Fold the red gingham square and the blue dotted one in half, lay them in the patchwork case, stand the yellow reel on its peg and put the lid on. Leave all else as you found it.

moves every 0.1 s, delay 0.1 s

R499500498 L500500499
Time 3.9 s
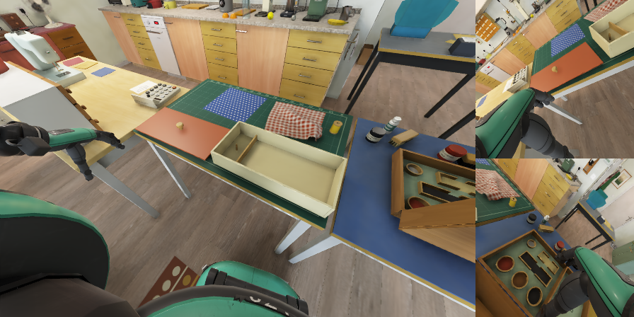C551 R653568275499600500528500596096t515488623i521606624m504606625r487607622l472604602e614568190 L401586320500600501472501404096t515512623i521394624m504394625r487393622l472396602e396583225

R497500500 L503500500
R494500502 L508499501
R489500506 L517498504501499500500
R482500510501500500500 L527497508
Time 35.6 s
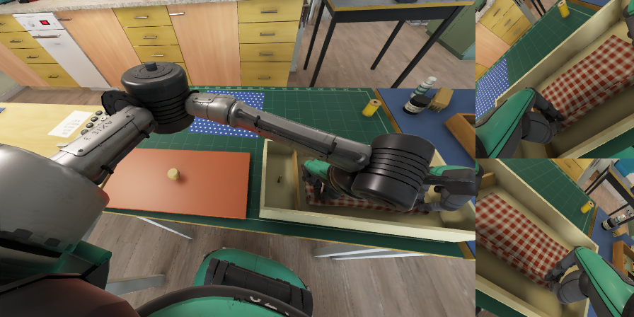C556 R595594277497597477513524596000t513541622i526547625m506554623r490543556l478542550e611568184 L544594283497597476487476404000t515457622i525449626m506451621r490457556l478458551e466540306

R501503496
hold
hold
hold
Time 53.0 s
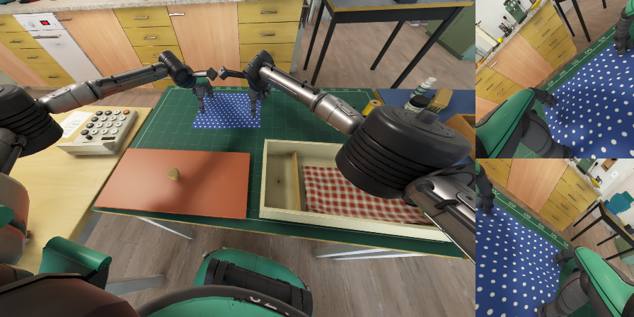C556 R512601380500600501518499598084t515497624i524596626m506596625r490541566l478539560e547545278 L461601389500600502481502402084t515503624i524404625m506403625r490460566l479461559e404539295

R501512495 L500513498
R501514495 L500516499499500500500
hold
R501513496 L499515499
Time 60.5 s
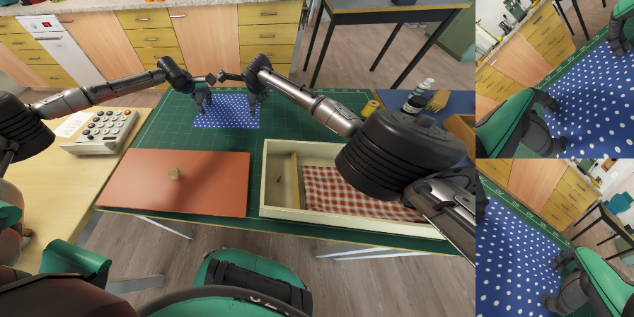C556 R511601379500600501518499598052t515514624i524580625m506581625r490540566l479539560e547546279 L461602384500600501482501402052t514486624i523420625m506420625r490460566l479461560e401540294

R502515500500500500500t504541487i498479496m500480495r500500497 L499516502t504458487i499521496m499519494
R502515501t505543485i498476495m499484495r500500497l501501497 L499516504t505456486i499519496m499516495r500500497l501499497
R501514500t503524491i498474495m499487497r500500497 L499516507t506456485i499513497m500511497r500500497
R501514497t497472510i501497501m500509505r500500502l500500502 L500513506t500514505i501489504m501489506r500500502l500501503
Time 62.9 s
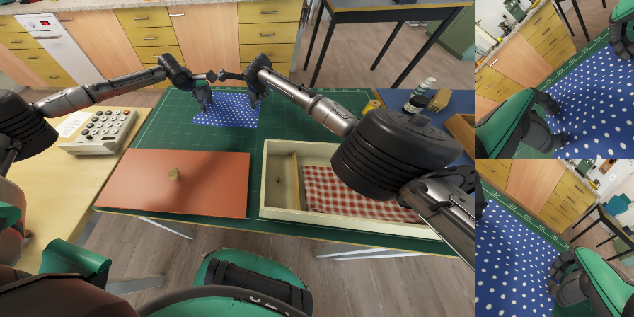C556 R511601381500600503518497598001t516544619i523560623m506559622r490540563l479539557e545546278 L461601385501600501482501402038t515480625i524428625m507427626r490460566l479461559e401540293

Ri501510503r500500502l500500503 Lt499503500m499502499
Ri502511503
Rt499488502i501508502r500500502l500500501
Rt499489502 Lt499503501
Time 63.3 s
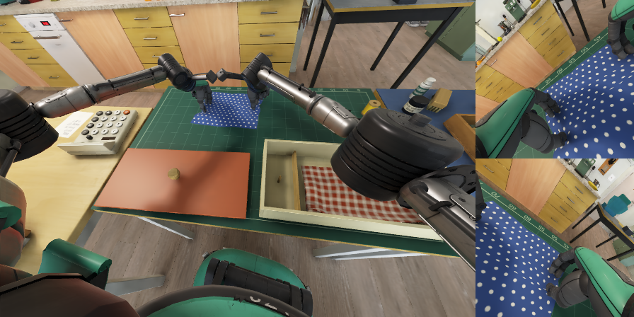C556 R511601381500600504518496598018t515534623i524568625m506567625r490540565l479539559e545546278 L461601385501600501482501402036t515479625i524428625m506429625r490460566l479461559e401540294

Rt499488502
Rt500489502
Rt499489502i501502500 Lt499503500
Rt499488502i500501500
Ri500499500 Lt499502500
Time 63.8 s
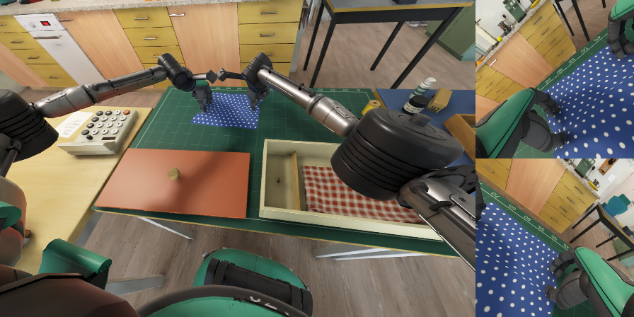C556 R511601382500600504518496598024t515530624i524571626m506567625r490540566l479539559e545545278 L461601385501600501482501402036t515479625i524428625m506429625r490460566l479461559e401540294

Rt499488501i499497499
Rt499488501i500497499
Rt499488501 Lt499501500
Rt499489502i500499500
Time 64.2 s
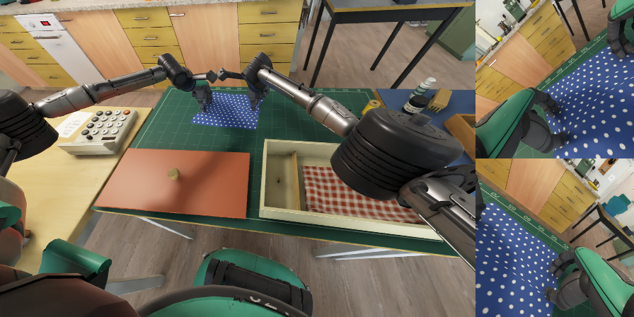C556 R511601382500600504518496598026t515527624i524568625m506567625r490540566l479539559e545545278 L461601385501600501482501402036t515479625i524428625m506429625r490460566l479461559e401540294

hold
hold
hold
Lt499500500
hold
hold
hold
Li500501500
hold
Lt499499500
hold
hold
hold
hold
Lt499498501
Li500502500
Li500501500
hold
Li500499500
Lt500499499
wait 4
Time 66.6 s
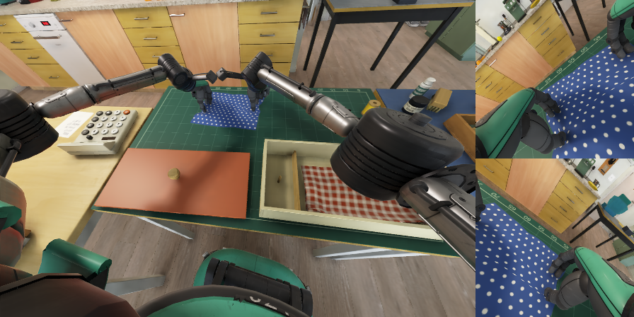C556 R511601382500600504518496598026t515526624i524567625m506567625r490540566l479539559e545545278 L461601385501600501482501402035t515479624i524429625m506429625r490460566l479461559e401540294

hold
Lt499498500
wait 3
Rt500497500
Rt500505499i500497499m500497499r500500499
Rt501514496i499493498m500493497r500500497l500501498 Lt499497500
Rt502522493i498489497m500490496l501500497
Rt503523492i499490497m499491497r500500497l501501497
Rt502512496r500500497l501501498
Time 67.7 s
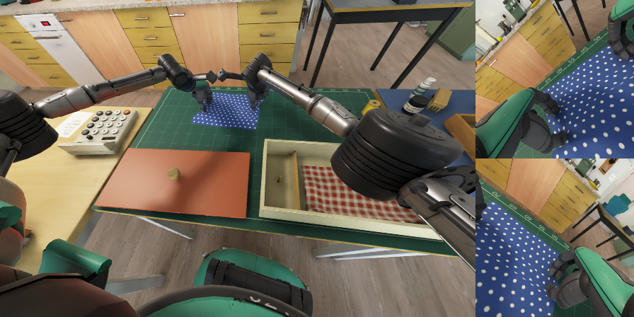C556 R511601381500600503518497598006t516539621i523560623m506560622r490540564l479539558e545546278 L461601385501600501482501402035t515478624i524428625m506429625r490460566l479461559e401540294

Rt498483506i501508503m500508504r500500502l500500502
Ri501510503m501509504r500501503l500499503
Ri501511504
Rt500491502i501508502r500500502l500500502 Li501500500
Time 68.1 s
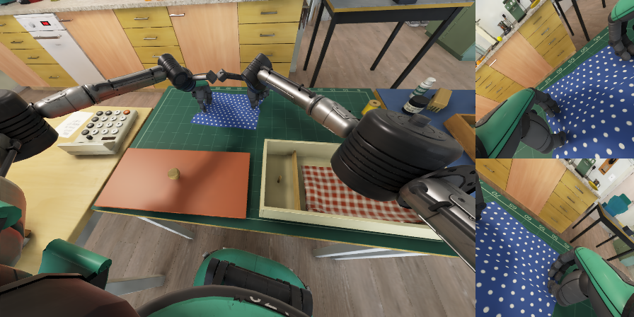C556 R511601381500600504518496598010t515537622i523562624m506562624r490540564l479539558e545546278 L461601385501600501482501402035t515478624i524428625m506429625r490460566l479461559e401540294

Rt500491502l500500501
Rt500492502
Rt500491502
Ri501503501
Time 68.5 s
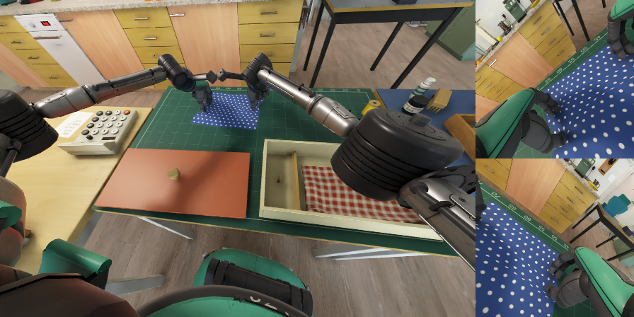C556 R511601381500600504518496598018t515533623i524567626m506564625r491540566l479539560e545546278 L461601385501600501482501402034t515478624i524428625m506429625r490460566l479461559e401540294

Rt500490502i501501500 Li499500500
Ri501500500
Rt499490502i500499500
Rt499489502i499497499
Ri499497499
Rt499489502
Rt499489502i500499500
Rt499488502
hold
Lt500497500
Rt499488501
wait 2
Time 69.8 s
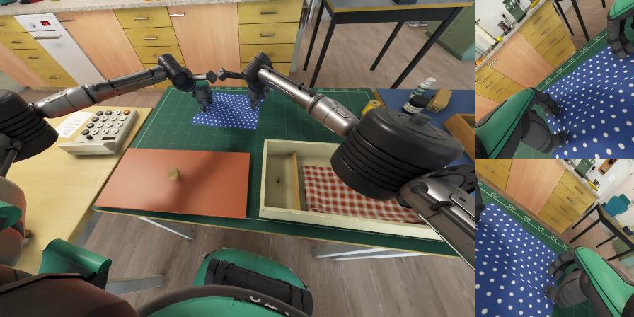C556 R511601382500600504518496598020t515529624i524565625m506564625r491540566l479539560e545545278 L461601385501600501482501402034t515478624i524428625m506429625r490460566l479461559e401540294

hold
hold
hold
hold
Rt499491502
hold
hold
hold
Rt499491501
hold
hold
hold
Rt499492501
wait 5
Li501500500
hold
Rt499492501
Rt499493501 Li499500500
hold
Rt500500501i500497500m500498500
Rt501505499i499497499m500498499r500500499l500500499 L499507499
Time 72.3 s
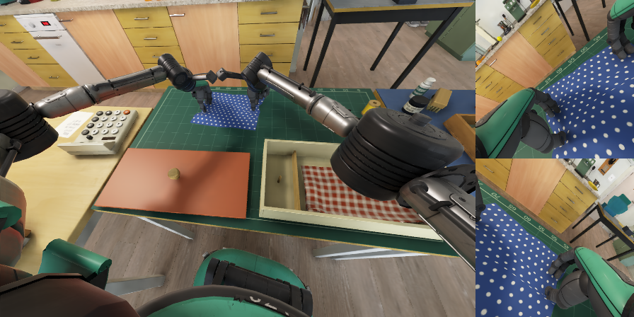C556 R511601382500600504518496598021t515529624i524565625m506564625r491540566l479539560e545545278 L461601385501600501482501402034t515478624i523428625m506429625r490460566l479461559e401540294

R501504496t501514496i499493498m500494498r499500497l500500498
Rt503522492i498490497m499490496l501500497
Rt503521493i499491498m499491497r500500497
Rt501509497r500500497l501501497 Lt501498500
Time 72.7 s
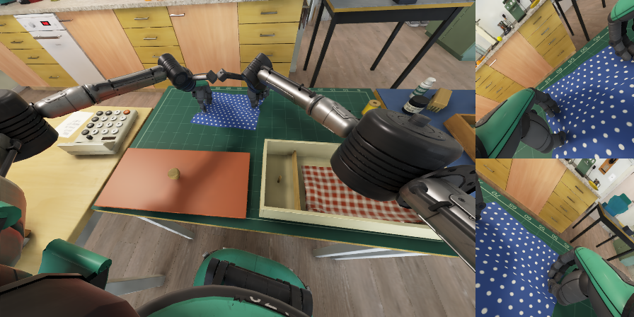C556 R511601381500600503518497598000t516545619i522556623m506556622r490540563l479539557e545546278 L461601384501600501482501402034t515478624i523428625m506429625r490460566l479461559e401540294

Rt498485505i501507502m501508503r500500502l500500502 L498506499
Ri501508502r500501503l500500503
Ri502509503m501506503 L499507499500500500500
Rt500492502i502508502m500502501r500500502
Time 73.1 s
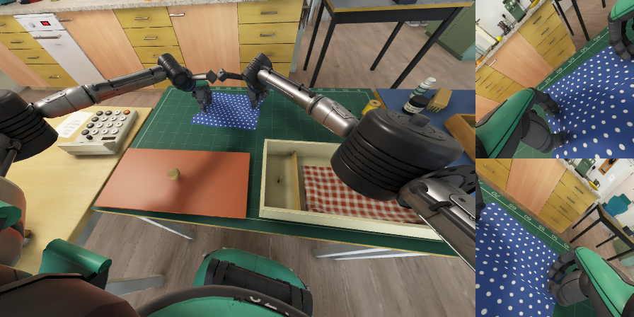C556 R511601381500600504518496598008t515538623i523560625m506561624r490541565l479539559e545546278 L461601385501600501482501402034t515478625i523429625m506429625r490460566l479461559e401540294

Rt500493502l500500501
Rt500493502i501506501
Rt500493502 Li501500500
Rt500492502 Lt500498500
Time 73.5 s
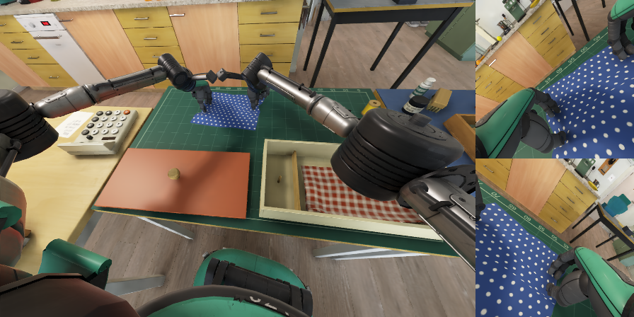C556 R511601381500600504518496598014t515534624i524565626m506562625r490541566l479539560e545546278 L461601385501600501482501402034t515478624i523428625m506429625r490460566l479461559e401540294

Ri500501500
Rt500492502
Rt500491502i500499500
Ri499497500
Rt500490502
Ri499497499
Rt499489502
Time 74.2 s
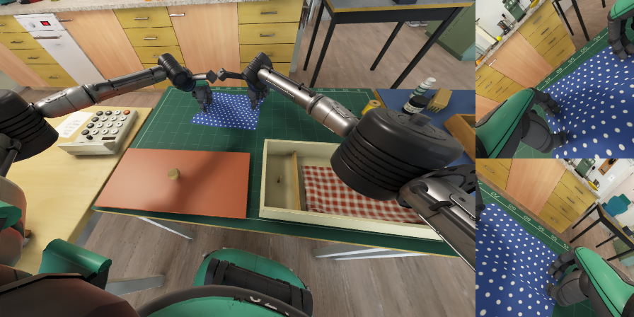C556 R511601382500600504518496598014t515534624i524563626m506562625r490541566l479539560e545545278 L461601385501600500482501402034t515478625i524429625m506429625r490460566l479461559e401540294

hold
Rt499489502 Li499499500
Rt499488502
hold
hold
Rt499488502
Lt501498500
hold
Li501500500
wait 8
Li499500500
hold
hold
Rt500488501
hold
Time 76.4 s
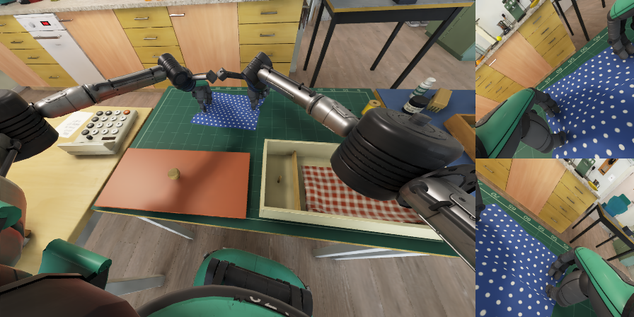C556 R511601382500600504518496598015t515532624i523562625m506562625r490541566l479539560e545545278 L461601385501600500482501402035t515478625i523428625m506429625r490460566l479461559e401540294

Li501501500
Rt500490502
Rt500491502 Lt501498499
Rt500492502
hold
Rt500493501 Li500499500m501499500
hold
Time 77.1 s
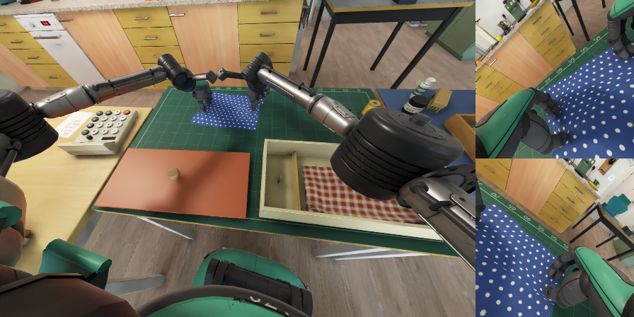C556 R511601382500600504518496598017t515530625i523562625m506562625r490541566l479539560e545545278 L461601385501600501482501402035t515479624i524429625m506429625r490460566l479461559e401540294

Rt500501500i500498500m500497500 L499506499t501497500
Rt500505499i500499500m500498499r500500499l500500499
Rt501514496i499495498m500494497r500500497l500500498 L499505499i499499501m500499501
R501503496t503523492i499491497m499491496l501500497 Lt501498501
Rt503524491i499490496m499491496r500500497
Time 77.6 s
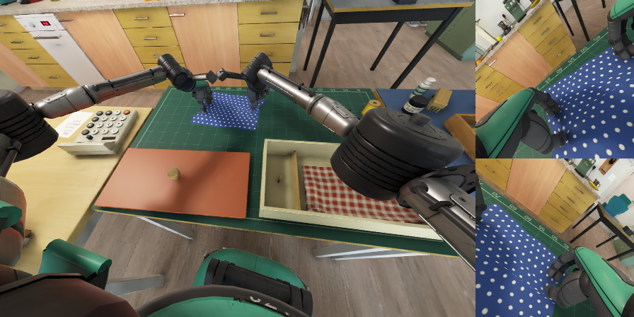C556 R511601381500600503518497598011t514533624i523559624m506559624r490541565l478539559e545545278 L461601385501600501482501402034t515478624i524428625m507428625r490460566l479461559e401540294

Rt502514494i499493498r500500497l501501498
Rt499487505i501506502m501506504r500500502l500500502 Lm499500500
Rt499491504i500504502m501504503
Rt499489504i501504502m501505503r500500502l500500502
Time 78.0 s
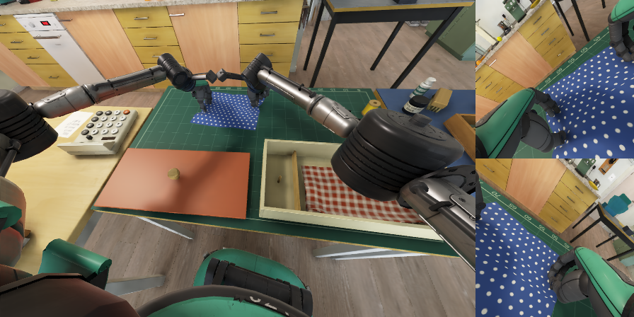C556 R511601381500600503518497598000t516545620i523556624m506554622r490540562l479540557e546546278 L461601384501600501482501402034t515477625i523429626m506428626r490460566l479461559e401540293

Rt500493502i501503502m500503501r500500502l500500501 Li501499500
Rt500492502i501503501
R501502496t499492502i501503501
Rt499492502i501503501 Lt500500499m501500500
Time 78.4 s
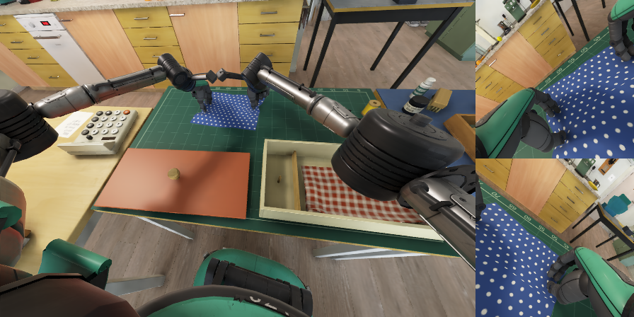C556 R511601381500600504518496598007t515538623i524559625m506559625r490540566l479539559e546546278 L461601385501600501482501402034t516477625i524428626m506428626r490460566l479461559e401540294

hold
Rt499492502
Rt499492502 Lt499500500
Rt499491502
Ri500501500
hold
Rt499491501i500500499 Li499498500
Rt499490501i499499499
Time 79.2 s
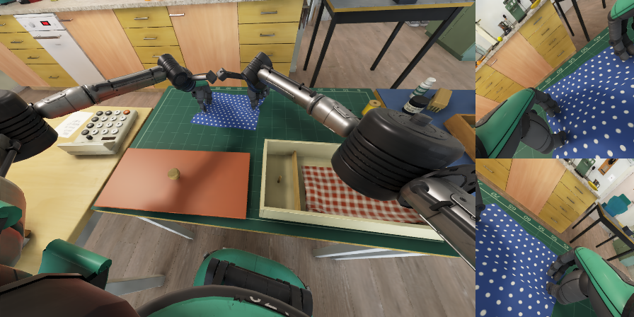C556 R511601381500600504518496598009t515536624i524561626m506560625r490540566l479539559e546545278 L461601385501600501482501402034t516478624i524429625m507429625r490460566l479461559e401540293

Lt498500501
Rt499491502i500499500
Rt499492502
Li501501500
hold
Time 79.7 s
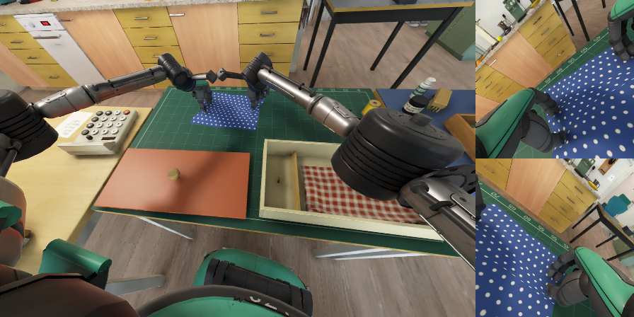C556 R511601381500600504518496598011t515533624i524559625m506560625r490540566l479539559e545545278 L461601385501600501482501402034t515477625i524428625m507428625r490460566l479461559e401540294

Rt499493502 Lt499501500
hold
hold
hold
Lt499502500
Lm499500500
hold
hold
hold
Rt499493501
hold
Li499500500
hold
Rt499494501 Lm501500500
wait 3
Lm500499500
Lt499502500
Li501500500
hold
hold
Lm499500500
hold
Rt500499501i500499500
Rt501505499i499498499m500497499r500500499 L498505498
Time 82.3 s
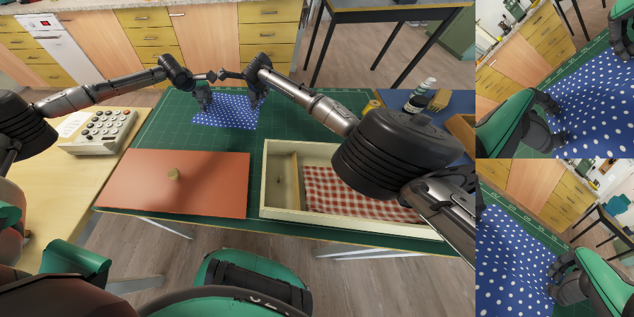C556 R511601381500600504518497598011t515534624i524559625m506560625r490540566l479539559e546545278 L461601385501600501482501402035t515478624i524429625m506428625r490460566l479461559e401540294

Rt501514495i499494498m500493497r500500497l500500498
Rt503522491i498490496m499489495 Lm500501500
Rt503521491i498490497m499491496r500500497l501500497
Rt502513494r500500497 Lt498502501
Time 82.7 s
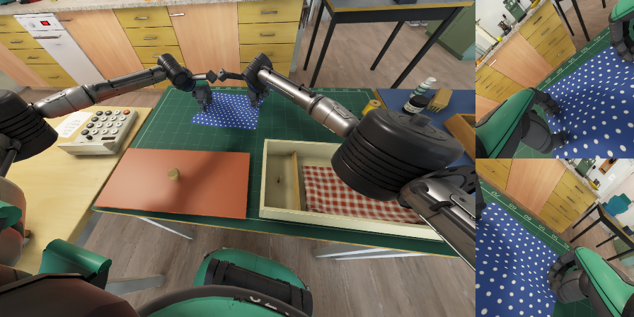C556 R511601381500600503518497598000t516546620i523554623m506552622r490540563l478539557e546546277 L461601385501600501482501402035t515478624i524429625m506428625r490460566l479461559e401540293

Rt499490504i501503502m501505503r500500503l500500503 Lm501500500
Rt500497501i500501500m501501501r500500503l500500503
Rt499492503i501503501m501504502l500500502
Rr500500501l500500501
